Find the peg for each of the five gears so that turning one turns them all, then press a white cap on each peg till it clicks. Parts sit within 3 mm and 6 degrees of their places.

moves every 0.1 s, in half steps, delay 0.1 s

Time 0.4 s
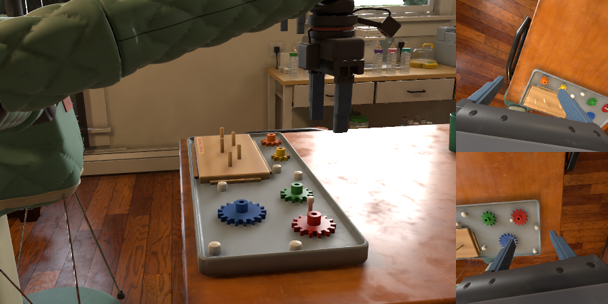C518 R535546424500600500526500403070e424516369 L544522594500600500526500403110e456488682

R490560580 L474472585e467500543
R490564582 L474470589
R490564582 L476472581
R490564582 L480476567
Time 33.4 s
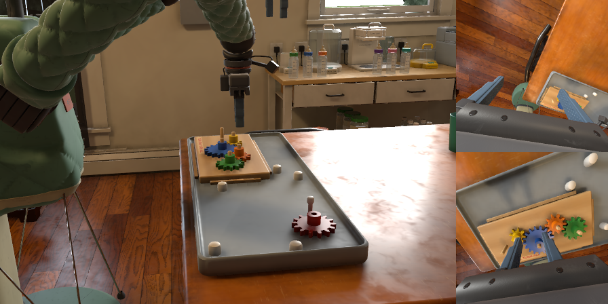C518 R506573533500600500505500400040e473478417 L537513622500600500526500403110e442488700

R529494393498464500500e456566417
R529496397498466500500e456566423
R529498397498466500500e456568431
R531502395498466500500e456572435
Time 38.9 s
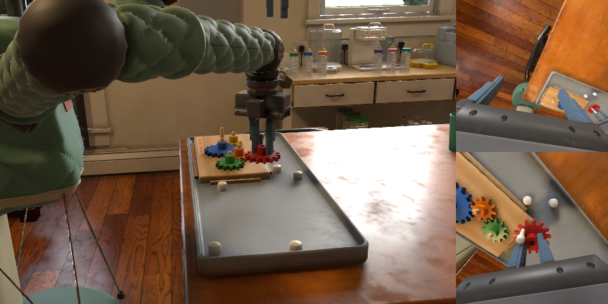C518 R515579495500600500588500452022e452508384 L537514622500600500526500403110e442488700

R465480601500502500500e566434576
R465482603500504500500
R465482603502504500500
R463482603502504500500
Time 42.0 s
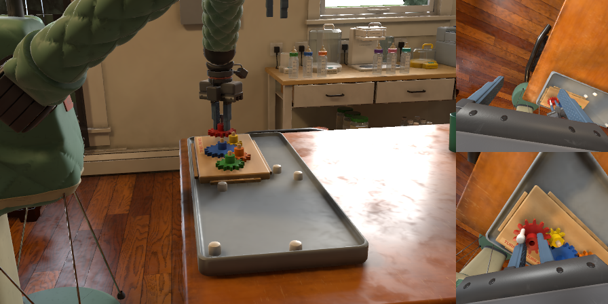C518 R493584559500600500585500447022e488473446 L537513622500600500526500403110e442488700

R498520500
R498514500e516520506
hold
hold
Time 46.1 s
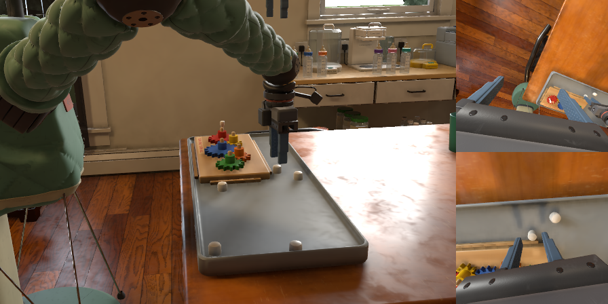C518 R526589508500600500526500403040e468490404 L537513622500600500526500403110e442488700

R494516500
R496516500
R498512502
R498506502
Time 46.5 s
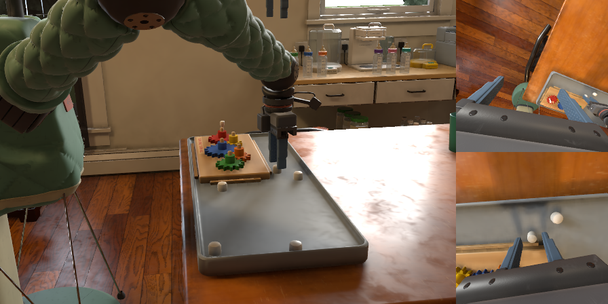C518 R526592507500600500526500403040e469491404 L537513622500600500526500403110e442488700

hold
hold
R498496500500500500460
hold
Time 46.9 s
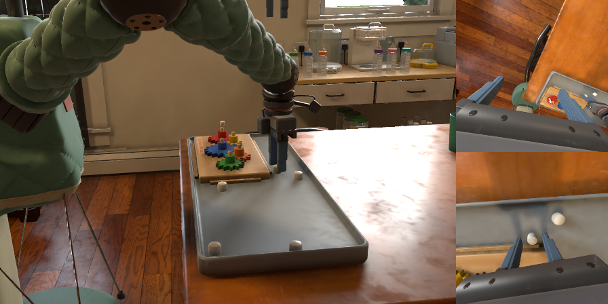C518 R526593508500600500526500403040e469491405 L537513622500600500526500403110e442488700

hold
hold
hold
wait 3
R496476504
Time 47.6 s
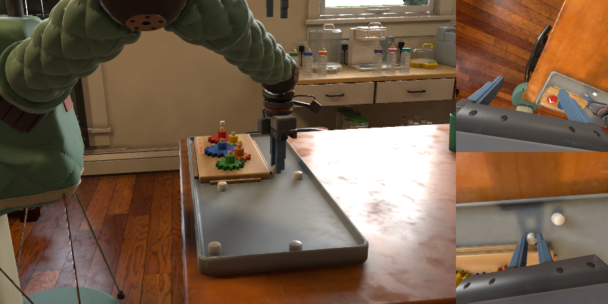C518 R526593507500600500526500403019e469491405 L537513622500600500526500403110e442488700

R490456512e502492506
R475446537
R460450561
R446454581
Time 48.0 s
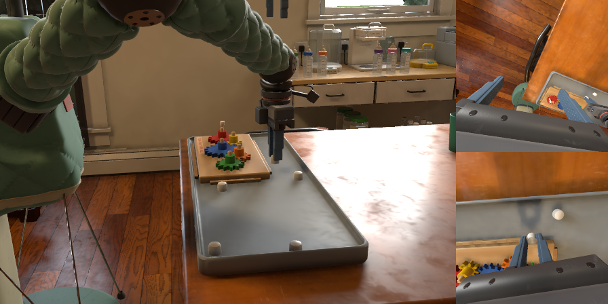C518 R524587511500600500526500403019e469489405 L537513622500600500526500403110e442488700

R440460590
R438468594e536458571
R440474592502500500500e538464575
R442482586e536466577
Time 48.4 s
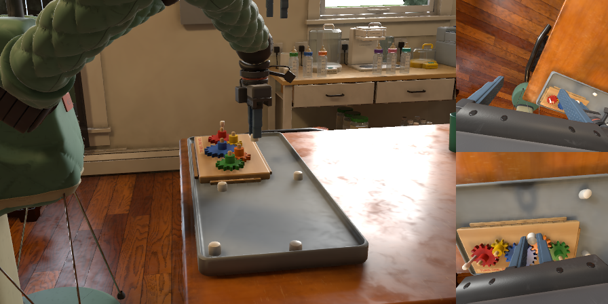C518 R512579529500600499526499403019e473477418 L537514622500600500526500403110e442488700

R448488579e534468577
R460498561e532482565
R473506541e525494545
R486504518
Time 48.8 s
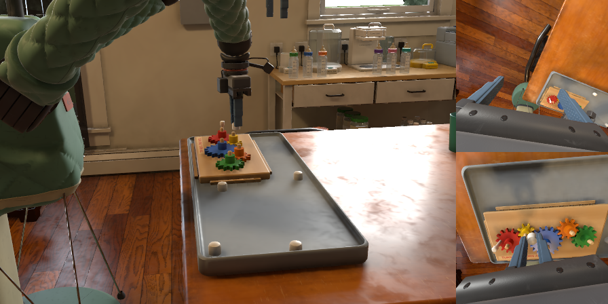C518 R502577545500600500526499403019e478470432 L537513622500600500526500403110e442488700

hold
hold
hold
R498502500
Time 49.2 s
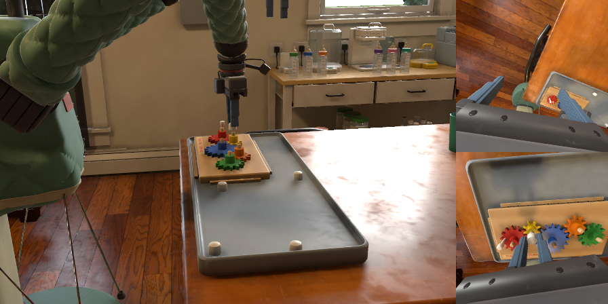C518 R501578547500600500526500403019e479469434 L537513622500600500526500403110e442488700

R500506502
R500510502
R500510500
R498510500
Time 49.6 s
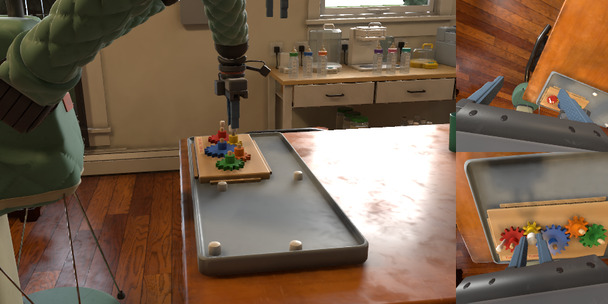C518 R501579547500600500526500403019e480470435 L537513622500600500526500403110e442488700

R498508500
R498504500
hold
hold
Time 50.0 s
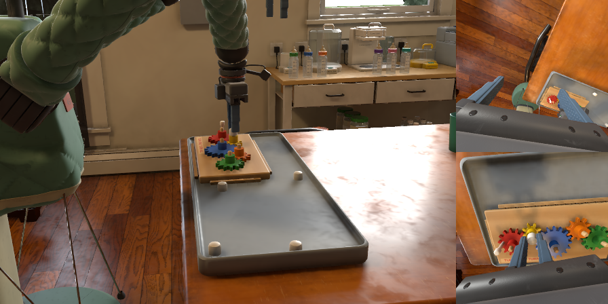C518 R501581547500600500526500403019e481470436 L537513622500600500526500403110e442488700

R498498500500500500521
hold
hold
hold
hold
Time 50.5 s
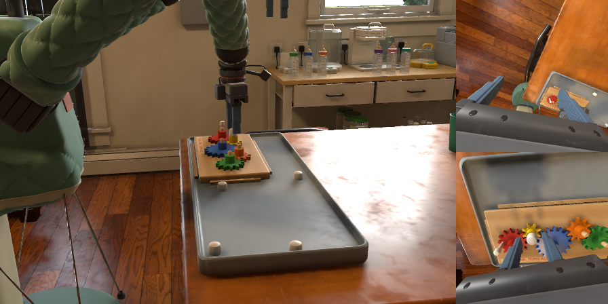C518 R501581547500600500526500403040e481470435 L537513622500600500526500403110e442488700

hold
R502476496
R510456484
R527452457
R544464433e478530437
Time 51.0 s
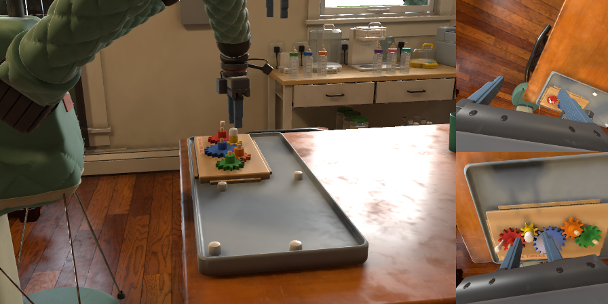C518 R503576545500600500526500403040e479469433 L537514622500600500526500403110e442488700

R558484414e480544428
R564504408e482550434
R562518408e485550442
R560524414e489550450
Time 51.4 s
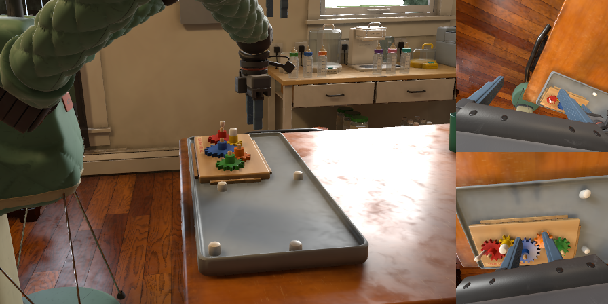C518 R515574527500600501526501403040e472477417 L537514622500600500526500403110e442488700

R560528414e493552456
R558534416498500498500
R558538414
R554538421
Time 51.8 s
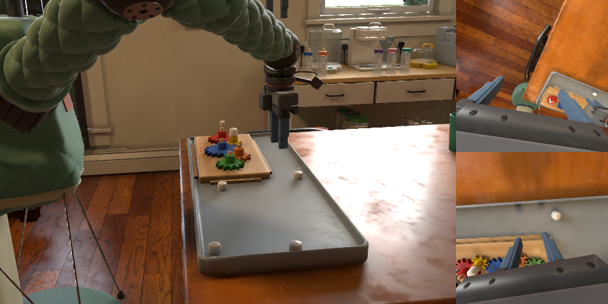C518 R528582508500600500526501404040e467488405 L537513622500600500526500403110e442488700

R542532439
R527524461
R512512482
hold
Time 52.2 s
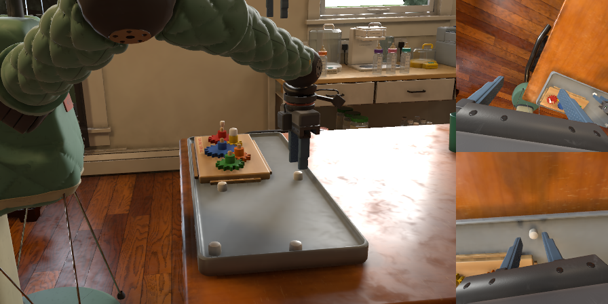C518 R537589496500600500526500403040e465494399 L537513622500600500526500403110e442488700

hold
hold
R496506500
R496516500e516512508
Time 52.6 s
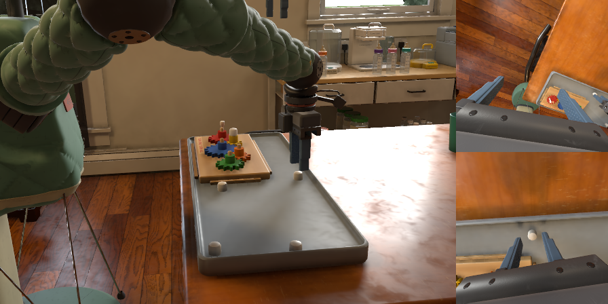C518 R537589496500600500526500403040e465494399 L537513622500600500526500403110e442488700

R496522500
R498522502
R498516502
R498510502
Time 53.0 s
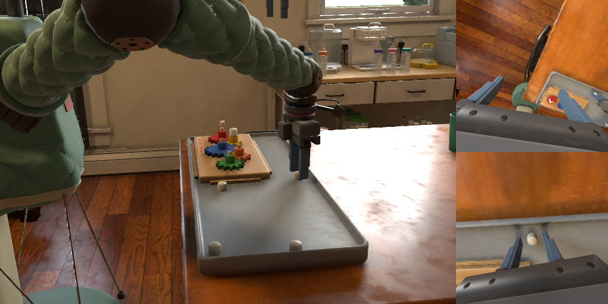C518 R537594496500600500526500403040e466496399 L537513622500600500526500403110e442488700

R496504500
hold
hold
R498496500500500500460
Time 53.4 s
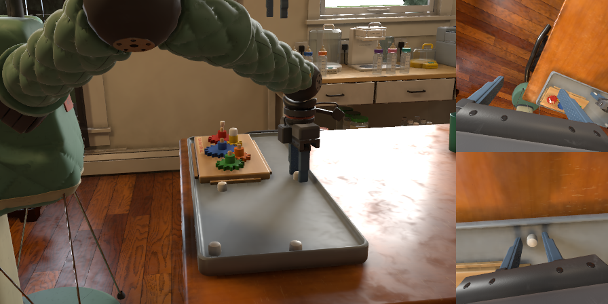C518 R536595496500600500526500403040e467497399 L537513622500600500526500403110e442488700

hold
hold
hold
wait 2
R488484508
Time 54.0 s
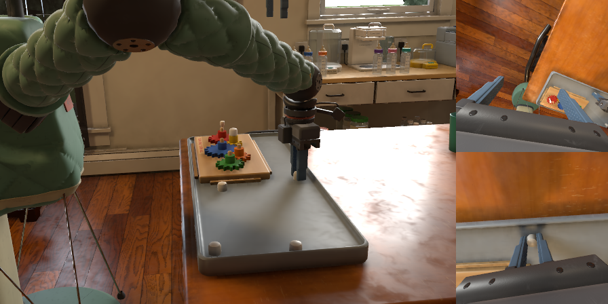C518 R536595496500600500526500403020e467497399 L537513622500600500526500403110e442488700

R474468519
R455456531
R441450542
R431450550
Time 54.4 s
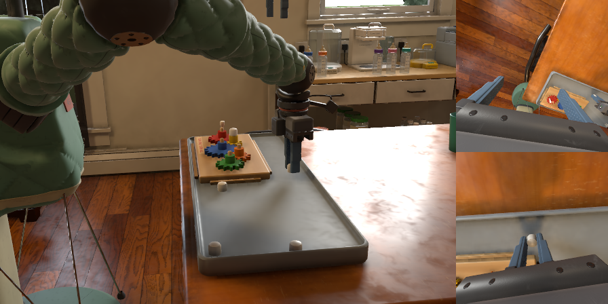C518 R532590499500600500526500403020e465494399 L537514622500600500526500403110e442488700

R427452554e507474520
R425458552
R423464552
R429474548
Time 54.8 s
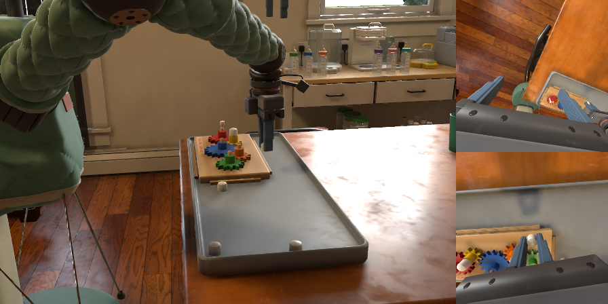C518 R517581510501600500526500403020e464488401 L537513622500600500526500403110e442488700

R439484544
R457498531
R472510519
R486508508
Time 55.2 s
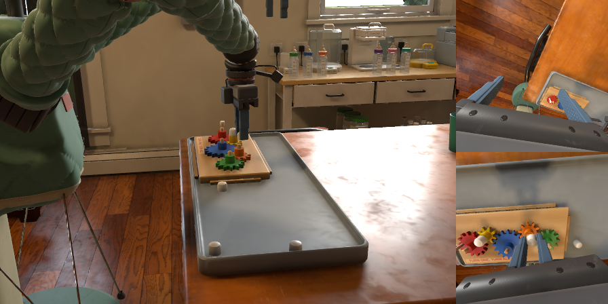C518 R505578519500600500526500404020e465482406 L537513622500600500526500403110e442488700

hold
hold
hold
R498498502
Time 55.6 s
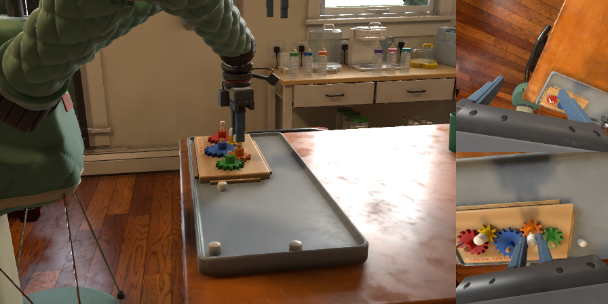C518 R503579520500600500526500403020e465482407 L537513622500600500526500403110e442488700

hold
hold
R498500502
hold
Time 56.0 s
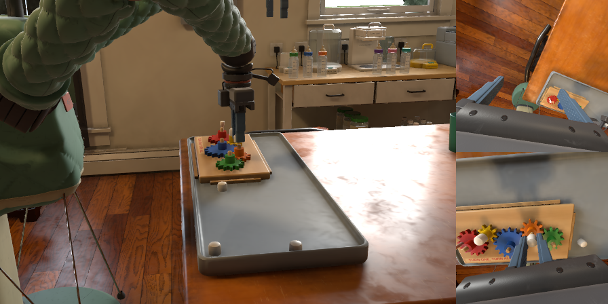C518 R504580520500600500526500403020e466482407 L537513622500600500526500403110e442488700

R498498502
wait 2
R500500502
R500504502e514510508
R500508502
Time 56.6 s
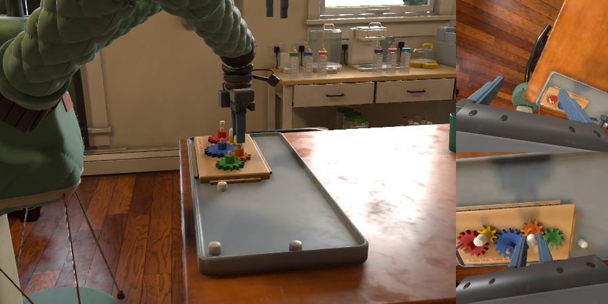C518 R504580520500600500526500404020e466482407 L537513622500600500526500403110e442488700

R498510500
R498510500
R498510502
R498504502
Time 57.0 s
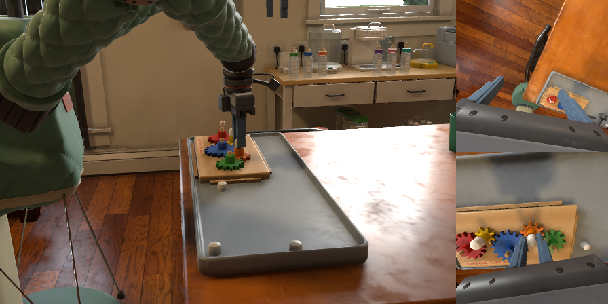C518 R504583520500600500526500403020e467483408 L537513622500600500526500403110e442488700

hold
hold
R498500500500500500520
hold
hold
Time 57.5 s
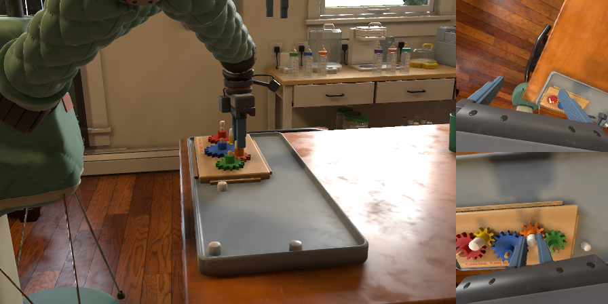C518 R504583520500600500526500404020e467483408 L537513622500600500526500403110e442488700

hold
R496496502
hold
hold
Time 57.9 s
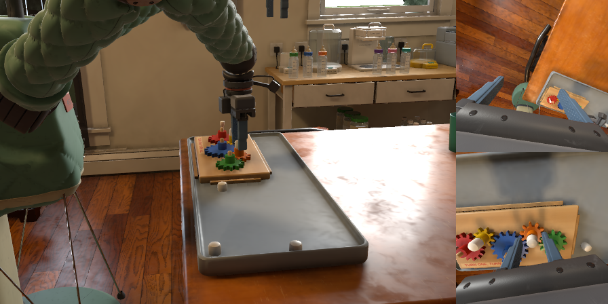C518 R504584520500600500526500404040e468483408 L537513622500600500526500403110e442488700

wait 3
R498496500
hold
hold
R498496500
hold
hold
R498474498
R498454492
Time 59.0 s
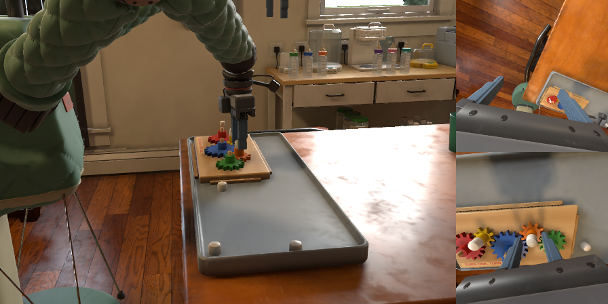C518 R504584520500600500526500404040e467483408 L537513622500600500526500403110e442488700

R503446466
R510450436e457532443
R516466412e450556427
R517482400e448570425
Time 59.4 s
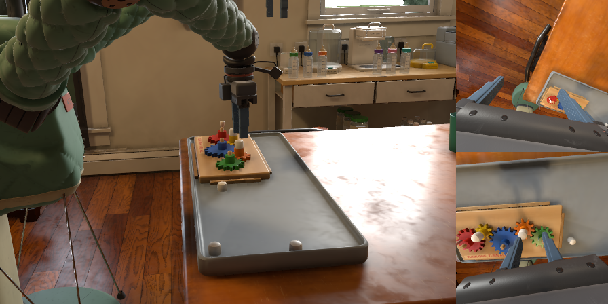C518 R505574513500600500526500404040e459486399 L537513622500600500526500403110e442488700

R519494393e446580427
R519502395e446586433
R519506393e448592441
R517508396e451600447
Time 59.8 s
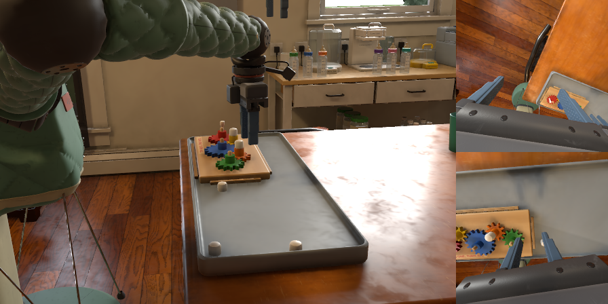C518 R509572490500600501526501404040e445504382 L537513622500600500526500403110e442488700

R519512395
R519516393
R519516391
R517518396
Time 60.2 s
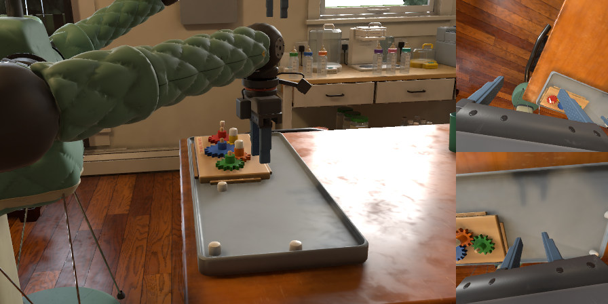C518 R514575468500600501526501404040e433529371 L537513622500600500526500403110e442488700

R519520397
R519522393
R517522396e470582499
R517524396e468566499
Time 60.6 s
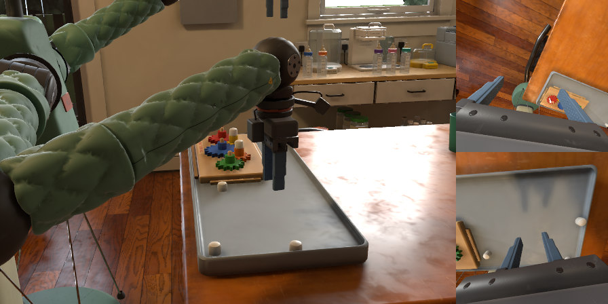C518 R518580446500600501526501404040e424556367 L537513622500600500526500403110e442488701

R517524400
R518524406
R514522426e482514498
R509516448e486488494
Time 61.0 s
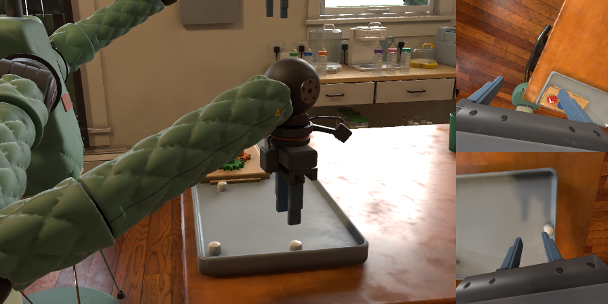C518 R522586424500600501526501404040e417571367 L537513622500600500526500403110e442488701

R503506474e494478494
R500498492
hold
hold
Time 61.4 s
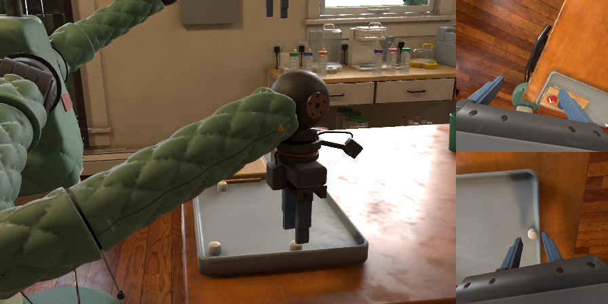C518 R523589417500600500526500404040e414571367 L537513622500600500526500403110e442488701

R498504500
R498510500
R498514500
R498514500
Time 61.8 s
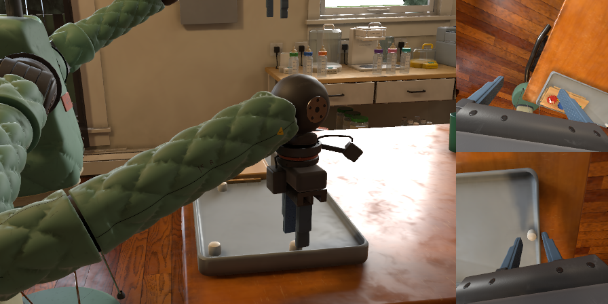C518 R523591417500600500526500403040e413572367 L537513622500600500526500403110e442488701

R498512502
R498506502
hold
hold
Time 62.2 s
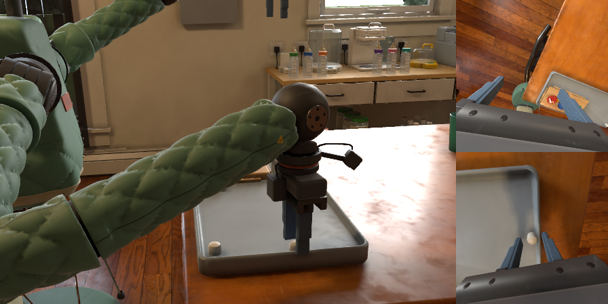C518 R523593417500600500526500403040e413573367 L537513622500600500526500403110e442488701

R496496500500500500460
hold
R498498502
hold
R498496502
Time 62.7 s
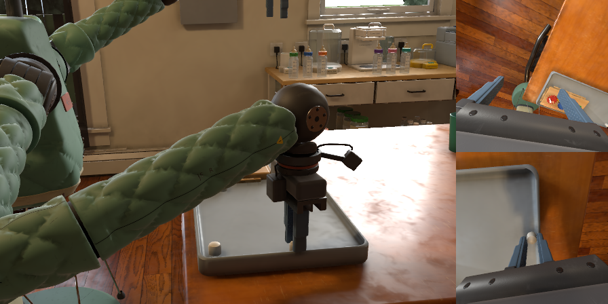C518 R523593417500600500526500403020e413573367 L537513622500600500526500403110e442488701

hold
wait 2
R492486518
R487478540
R480472567
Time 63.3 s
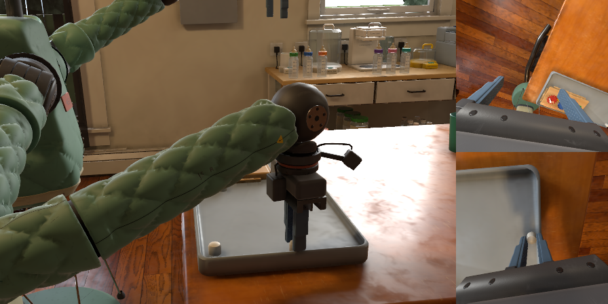C518 R523593418500600500526500403019e413572367 L537513622500600500526500403110e442488701

R472472585
R470472595e532440497
R469474601e534430497
R469476601e540420501
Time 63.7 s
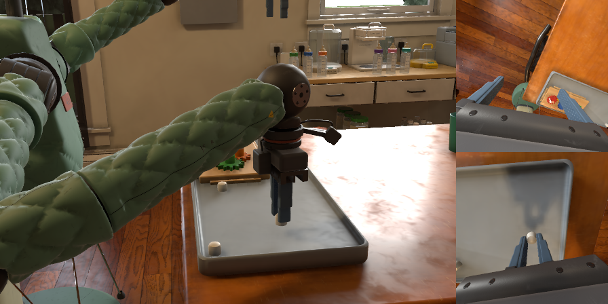C518 R518588435500600499526499403019e418565367 L537514622500600500526500403110e442488701

R469476601e544410505
R469476601
R471478599
R469478601
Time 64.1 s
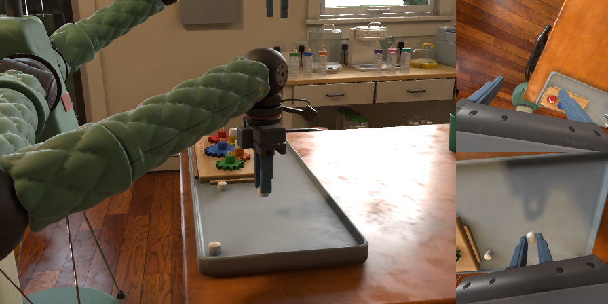C518 R512583456500600499526499403019e425549367 L537513622500600500526500403110e442488700

R469480601e557382529
R469480601
R471482601
R471482603
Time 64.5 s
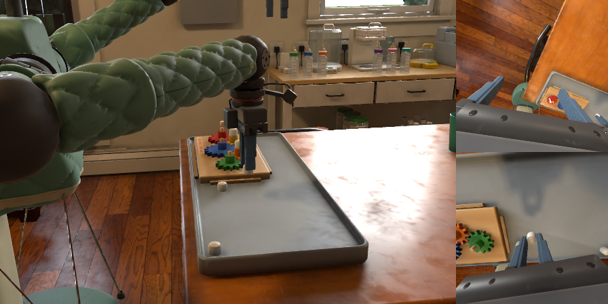C518 R506580477500600499526499403019e436525372 L537514622500600500526500403110e442488700

R471484603
R470488595e566406566
R474492583e560428562
R482498560e547450551
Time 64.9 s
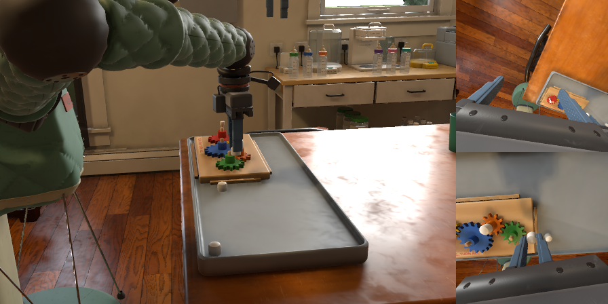C518 R501577498500600499526499403019e449502385 L537513622500600500526500403110e442488700

R487500544e537464541
R493500522
hold
hold
